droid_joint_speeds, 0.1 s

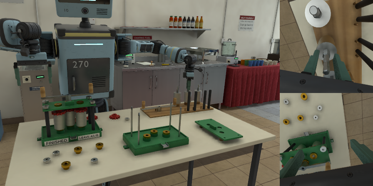R joints 117 55 -97 103 102 -96 48, 442 -303 327, 0 1 -100, -1 -100 -1, 110. L joints 101 116 -105 93 -92 77 -140, 152 709 141, 0 0 -100, 89 -46 0, 34. Torso joints 512. Base. Camera 1473 -271 540, -88 39 -27, 40 91 1

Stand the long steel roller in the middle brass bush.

[0.00, 0.00, 0.00, 0.00, 0.00, 0.00, 0.00, 0.00, -0.02, -0.04, -0.11, -0.04, 0.01, -0.13, 0.01, 0.69, 0.000, 0.000, 0.000, 0.00]
